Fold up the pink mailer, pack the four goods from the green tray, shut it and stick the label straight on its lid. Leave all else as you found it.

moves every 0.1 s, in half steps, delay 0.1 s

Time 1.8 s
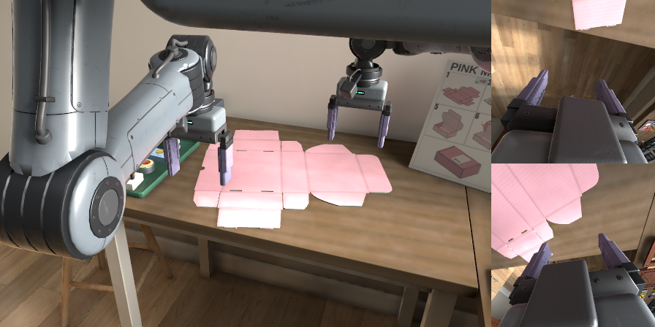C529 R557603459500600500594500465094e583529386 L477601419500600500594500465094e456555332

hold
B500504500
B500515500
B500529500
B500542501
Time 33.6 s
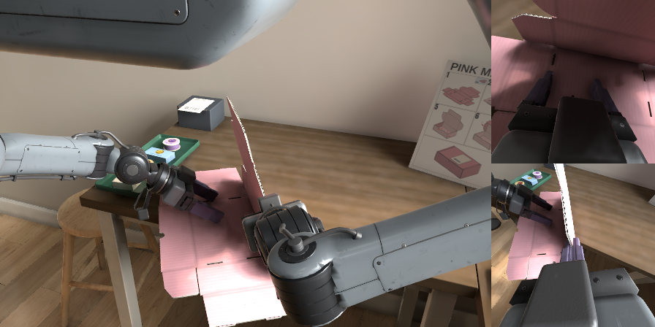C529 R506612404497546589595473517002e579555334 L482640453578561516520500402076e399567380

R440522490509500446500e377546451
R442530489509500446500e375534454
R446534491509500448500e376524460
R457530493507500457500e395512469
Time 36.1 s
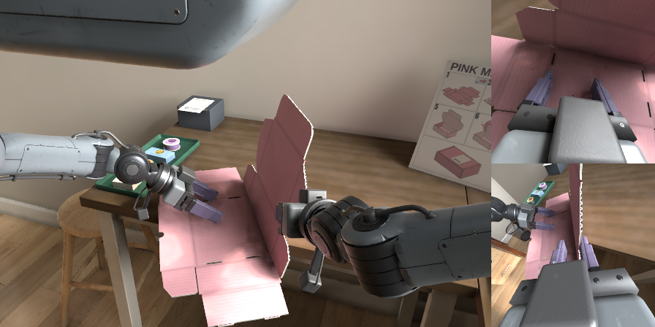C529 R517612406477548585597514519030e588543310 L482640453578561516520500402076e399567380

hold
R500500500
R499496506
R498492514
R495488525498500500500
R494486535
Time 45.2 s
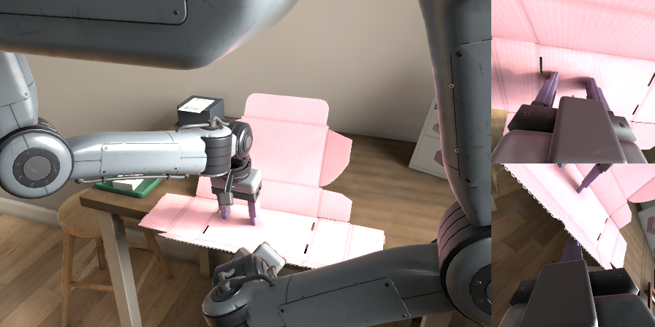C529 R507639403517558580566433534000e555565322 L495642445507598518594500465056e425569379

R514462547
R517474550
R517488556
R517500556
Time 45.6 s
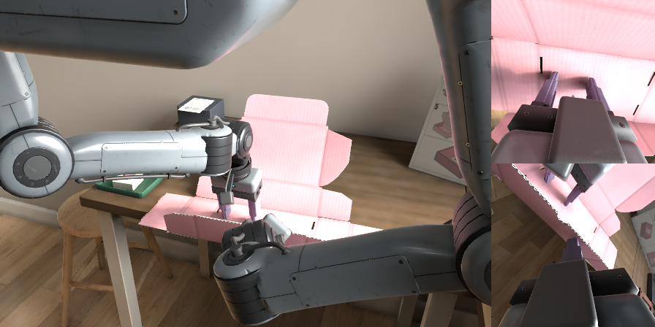C529 R510631412518558580566433534000e559564326 L495642445507598519594500465056e425568379

R514512549
R511512535
R506508517
hold
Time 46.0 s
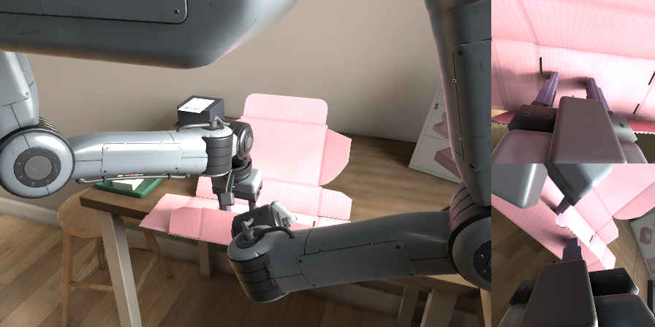C529 R513632422517557580566433534000e560564331 L495642445507598519594500465056e425568379

hold
R513486490495496505540e534488498
R525464477489494509540e569472485
R545442462484490514540e601450473
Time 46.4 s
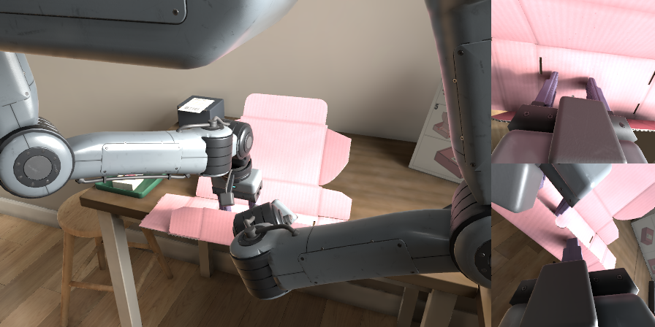C529 R513631422515559580567434535000e562563331 L495642445507598519594500465056e425568379

R553428455478486519540e627422465
R563426470479482523540e638396474
R561434492483478524540e634376491
R564448514487476522540e614374511
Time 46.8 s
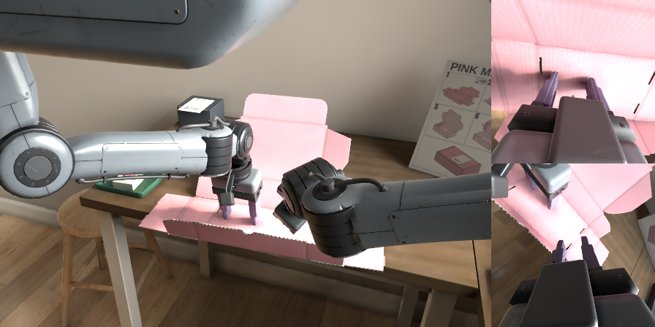C529 R524616415499570571570450550039e588547325 L495642445507598519594500465056e425568379

R567462532489474522540
R573468547491472523500
R580468554489470526500
R580470560487470528500
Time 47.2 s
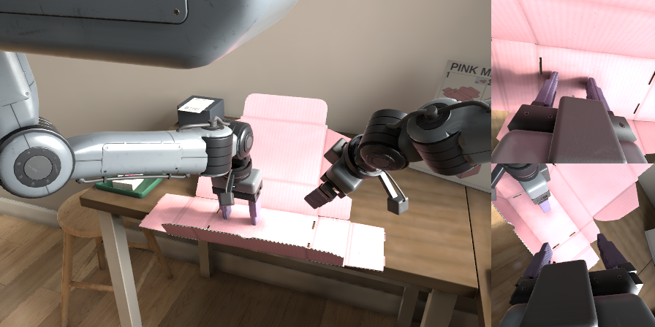C529 R538606422474572564566465566094e607524328 L495642445507598519594500465056e425568379

R579474564487472526500
R566486570487476524500
R550500578487482524500
R535516584485488522500
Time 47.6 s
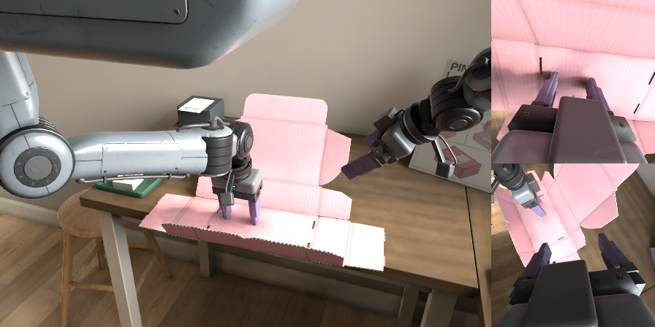C529 R554600437448570550556483581094e610518338 L495642445507598519594500465056e425568379

R523528588484490518500e467526617
R515530587484492516500
R511530583484494514500
R483524571487496510500
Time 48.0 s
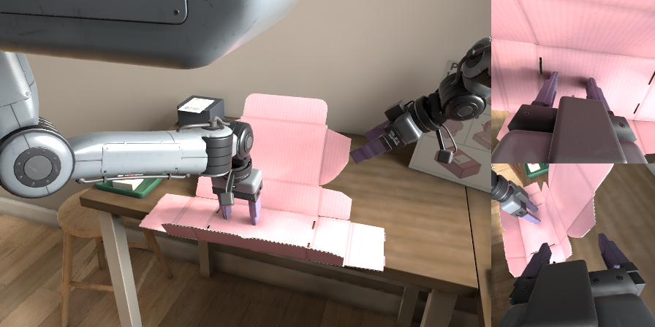C529 R560605456434565537550501587094e603524363 L495642445507598519594500465056e425568379

R446512553495498505500
R422508536
R411504528498500500466
R420492508499498504500
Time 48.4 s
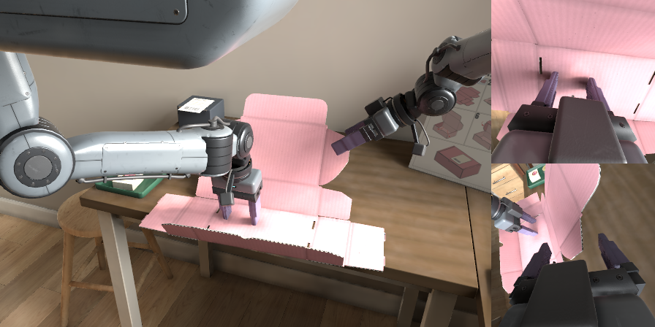C529 R550608469429563532547509588094e592527380 L495642445507598519594500465056e425568379

R445480479499494508500
R464474454498490512500
R467470444496488515500
R463472450494484519460
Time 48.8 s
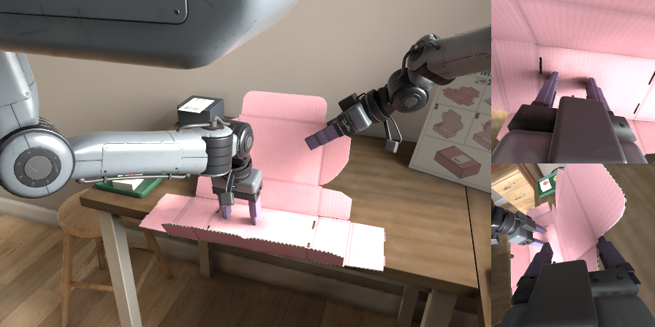C529 R536604466425560528543512589080e592529378 L495642445507598519594500465056e425568379

R454484460493480523460
R458494475494484519460
R485496492499494508464
hold
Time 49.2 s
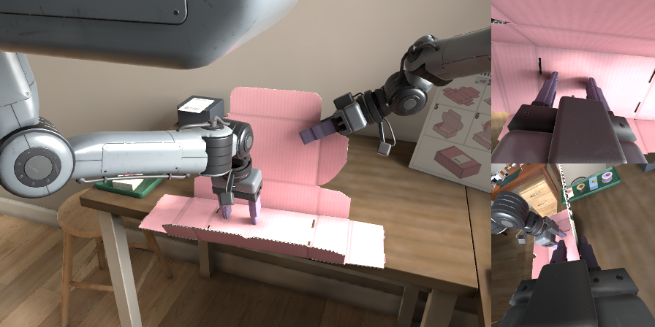C529 R529599458415549518531521593022e592529378 L495642445507598519594500465056e425569379

hold
hold
hold
hold
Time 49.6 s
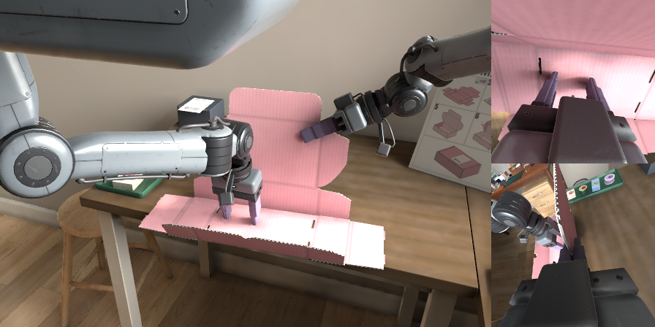C529 R529599458414548517529520594007e592529378 L495642445507598519593500464056e425569379

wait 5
Le485502508
Le471502522
Le467500526
Le469500528
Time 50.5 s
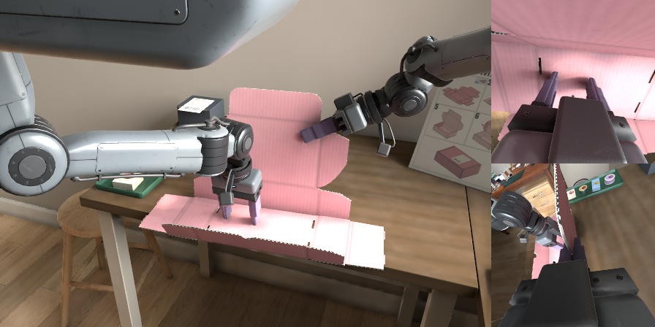C529 R529599458414548517529520594007e592529379 L495642445507598519594500465056e422569382

Le472500530
Le476498529
L496514497500502500460e478496529
R500502500 L489502491500500488460e464498499
